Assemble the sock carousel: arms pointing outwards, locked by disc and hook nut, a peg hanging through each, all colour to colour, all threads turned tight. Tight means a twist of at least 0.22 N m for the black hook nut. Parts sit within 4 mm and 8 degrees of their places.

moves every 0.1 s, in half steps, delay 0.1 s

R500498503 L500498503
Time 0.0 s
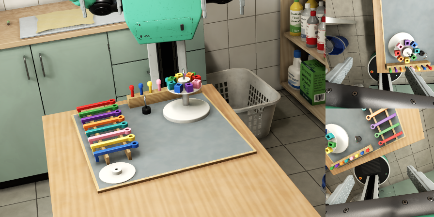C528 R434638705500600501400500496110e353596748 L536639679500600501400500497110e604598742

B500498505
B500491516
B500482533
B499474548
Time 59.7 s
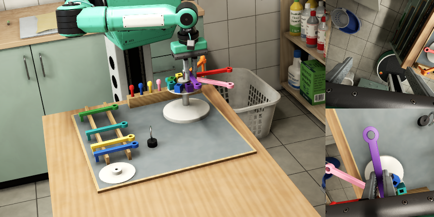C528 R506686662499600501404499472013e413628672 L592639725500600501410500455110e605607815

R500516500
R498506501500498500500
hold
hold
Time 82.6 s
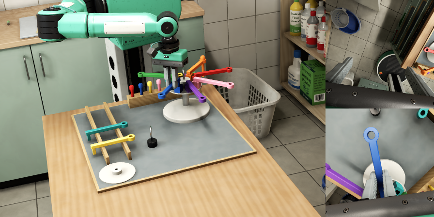C528 R489693664498600497410500543013e398631671 L592639725500600501411500455110e605607815

R497510503e504504499
R498510501
R497510500
R497506500
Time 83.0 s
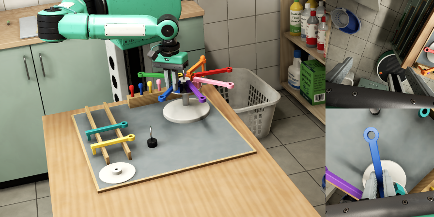C528 R489695664498600497410500543013e398631671 L592639725500600501411500455110e605607815

hold
hold
R497498500500500500500
hold
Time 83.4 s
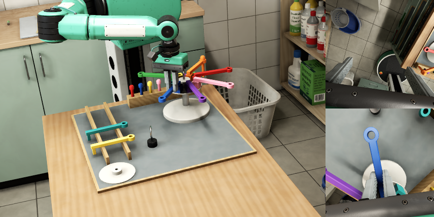C528 R489696664498600497410500543013e398632671 L592639726500600501411500455110e605607815

R498498501
hold
R498498501500500500514
hold
hold
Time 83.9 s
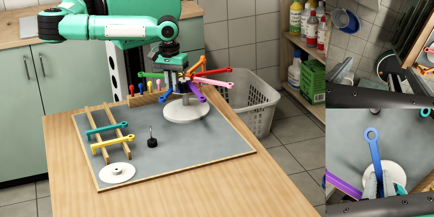C528 R489696664498600497410499543023e398632671 L592639725500600501410500455110e605607815

hold
hold
R496480501499502498500
R493456501499508498500
R482450499500528500500
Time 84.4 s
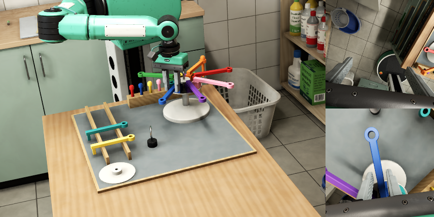C528 R489694663498600497410500544027e398631671 L592639725500600501410500455110e605607815

R468464495500552500503
R454482491502578499500
R442492485502598499500e457490507
R437504486502608499500e451492509
